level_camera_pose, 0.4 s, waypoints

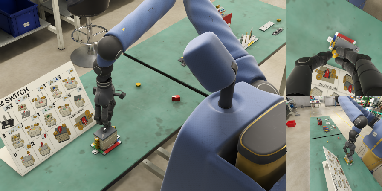R -152 1127 1278, 0 100 -1, -36 -1 -93, 7, tips 0 -16 176, 15 13 177, -15 13 177. Base. Camera 1236, 0 62 79, 100 0 0
R462782569500600499464499407007t500500500i500500500m500500500 B500500500

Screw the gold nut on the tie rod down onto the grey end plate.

R462782569499600499409499459000t500504499i500497499m500498499
